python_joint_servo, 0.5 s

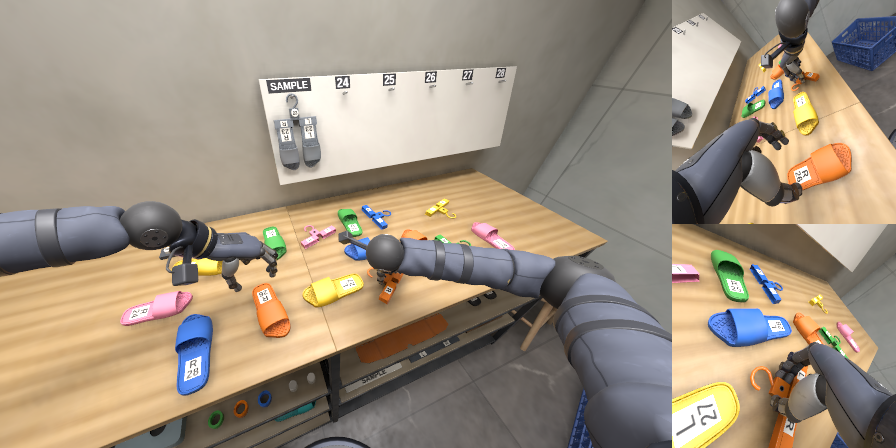R joints 68 41 -83 115 37 -103 109, 513 -186 25, 0 1 -100, 78 -63 0, 24, tips 15 26 125, 24 64 125, 6 64 125, -10 43 56, -22 42 51. L joints 119 56 -124 121 99 -37 0, 457 141 130, 0 0 -100, -50 87 0, 60, tips 15 -10 124, 24 -84 125, 6 -84 125, -10 -40 66, -21 -39 60. Torso joints 672. Base. Head -6 40. Camera 135 -9 543, 76 -8 -64, -10 -99 0
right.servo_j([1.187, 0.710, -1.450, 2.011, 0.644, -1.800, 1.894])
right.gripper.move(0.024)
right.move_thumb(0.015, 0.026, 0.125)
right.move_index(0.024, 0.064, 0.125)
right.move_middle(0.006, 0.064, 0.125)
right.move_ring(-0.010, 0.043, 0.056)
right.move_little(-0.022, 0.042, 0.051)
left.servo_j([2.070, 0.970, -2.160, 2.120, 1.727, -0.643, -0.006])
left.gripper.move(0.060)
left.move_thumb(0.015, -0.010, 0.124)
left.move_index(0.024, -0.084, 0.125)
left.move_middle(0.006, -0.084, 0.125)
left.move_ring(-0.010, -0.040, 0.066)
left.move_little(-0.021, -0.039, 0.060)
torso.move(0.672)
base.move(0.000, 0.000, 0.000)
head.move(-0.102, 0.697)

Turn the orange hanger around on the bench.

right.servo_j([1.168, 0.709, -1.459, 2.000, 0.623, -1.786, 1.901])
right.gripper.move(0.009)
right.move_thumb(0.015, 0.029, 0.124)
right.move_index(0.024, 0.062, 0.125)
right.move_middle(0.006, 0.063, 0.125)
right.move_ring(-0.011, 0.042, 0.056)
right.move_little(-0.021, 0.041, 0.052)
left.move_thumb(0.015, -0.009, 0.124)
left.move_index(0.024, -0.085, 0.125)
